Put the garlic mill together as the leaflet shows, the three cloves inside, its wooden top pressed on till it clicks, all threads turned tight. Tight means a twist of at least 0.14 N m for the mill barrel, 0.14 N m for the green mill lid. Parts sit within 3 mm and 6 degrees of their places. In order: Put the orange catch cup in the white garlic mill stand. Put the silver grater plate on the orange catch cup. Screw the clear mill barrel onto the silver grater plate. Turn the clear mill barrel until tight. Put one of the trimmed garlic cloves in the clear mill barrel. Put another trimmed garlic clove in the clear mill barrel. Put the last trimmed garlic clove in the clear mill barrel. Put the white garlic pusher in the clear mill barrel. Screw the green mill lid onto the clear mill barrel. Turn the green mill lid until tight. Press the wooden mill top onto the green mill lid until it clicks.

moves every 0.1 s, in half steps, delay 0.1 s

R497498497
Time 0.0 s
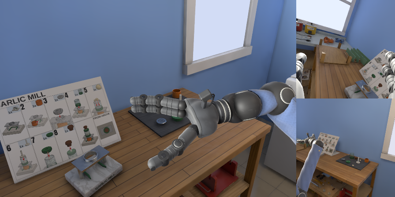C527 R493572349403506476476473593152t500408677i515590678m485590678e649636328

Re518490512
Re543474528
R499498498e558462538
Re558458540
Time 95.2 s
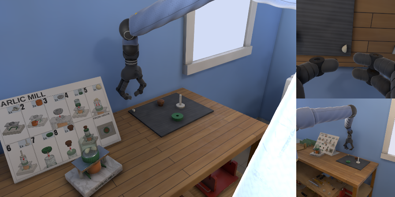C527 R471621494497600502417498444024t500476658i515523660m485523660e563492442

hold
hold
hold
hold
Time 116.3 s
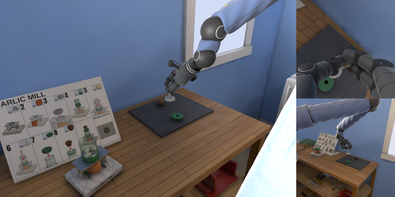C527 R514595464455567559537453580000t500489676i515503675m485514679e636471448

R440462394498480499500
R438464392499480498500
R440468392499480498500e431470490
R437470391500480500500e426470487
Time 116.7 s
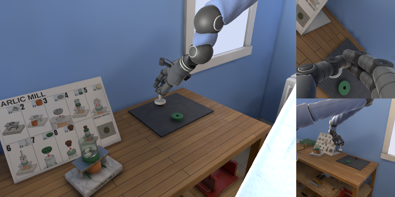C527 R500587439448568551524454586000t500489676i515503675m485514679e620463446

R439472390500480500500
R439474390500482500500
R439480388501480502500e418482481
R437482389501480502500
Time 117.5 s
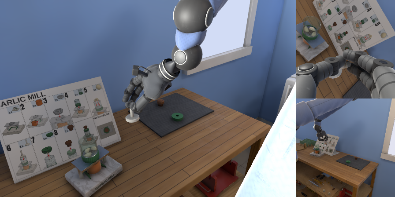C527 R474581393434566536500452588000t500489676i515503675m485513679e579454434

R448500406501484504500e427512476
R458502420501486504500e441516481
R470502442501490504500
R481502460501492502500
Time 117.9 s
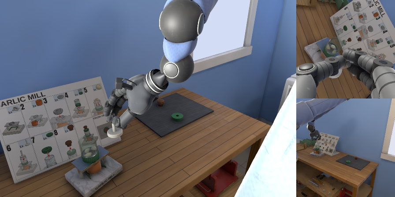C527 R464581377429564530493451587000t500489676i515503675m485513679e563454428

R490500480
hold
hold
hold
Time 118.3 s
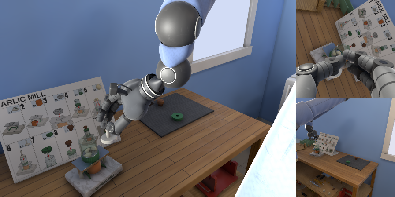C527 R463581375429564529491451587000t500489676i515503675m485513679e562455428

hold
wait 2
R499500496
hold
hold
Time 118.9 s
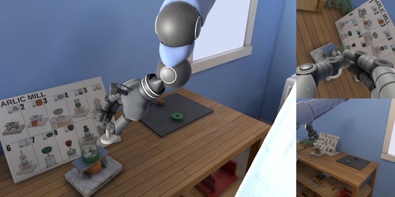C527 R463582375429564529491451587000t500489676i515503675m485513679e562456428

hold
R487498499
R474500505502500499500
R456502514
R443504519502500501500
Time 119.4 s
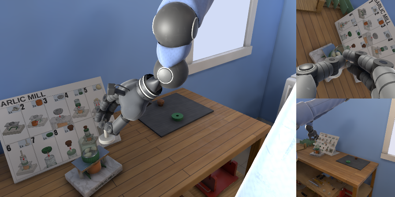C527 R460582376429564529491450586000t500489676i515503675m485513679e561458429

R435506522502500501500
R435508522e489526507
R445510517e489524505
R461512510502500501500e491526506
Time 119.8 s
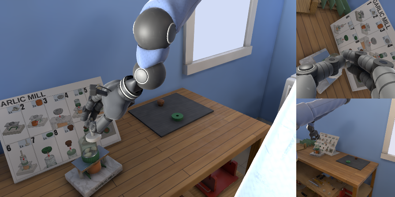C527 R446584381429563530491449586000t500489676i515503675m485513679e558462429

R478516504
R492518500
R498522499
R499526496
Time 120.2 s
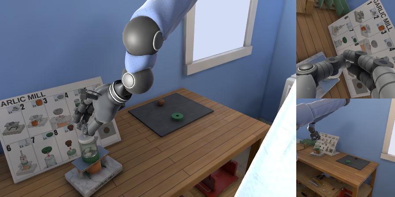C527 R442589383428563530491449585000t500489676i515503675m485513679e556467430

R499530496
R499532496
R499530498
R501524496
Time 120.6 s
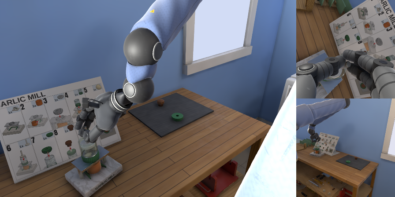C527 R442595383428563530491449585000t500489676i515503675m485513679e554473431

R501516496
R499506496
R499502498
hold
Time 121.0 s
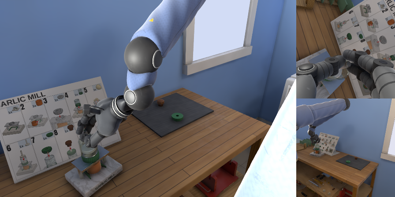C527 R442597383428562530491449585000t500489676i515503675m485514679e553475432

hold
hold
Rt500508497m500485494
hold
Rt500507498m500487495
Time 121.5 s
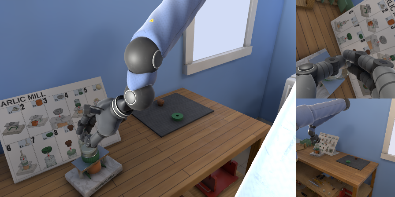C527 R442597383428562530491449585000t500489676i515503675m485513679e553475432

Rt500503499i500499500m500495498
Rt500499500i500501500m500501500
Rt500498499i500502500m500502500
Rt500497500i500504500m500503500
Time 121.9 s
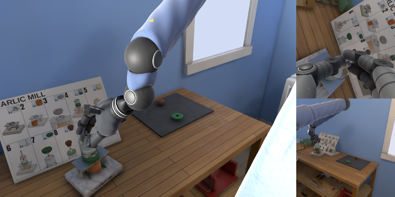C527 R442598383428563530491449585001t500487676i515504675m485516679e554475432

Rt500496499i500505500m500503499
R499498496t500489500i500513501m500509499
Ri500514502m500506499
Rt500493501i500512503m500504500
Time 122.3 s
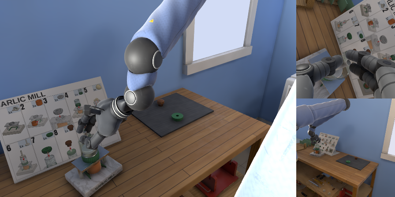C527 R442598383428563530491449585017t500478676i515515676m485522678e553475432

Ri500507502
Rt500497500i500506501m500502500
R503488495t500489500i500513500m500511500
R509474494t500481500i500520500m500519500
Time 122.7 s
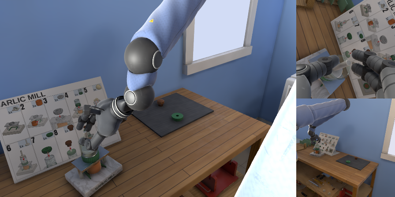C527 R443596382428563530491449585035t500470677i515527678m485528678e554475432

R516464498499500498500t500477500i500524500m500523500
R524462506498502499500
R544470525496508499500t500491500
R565480549493514498500e567476525
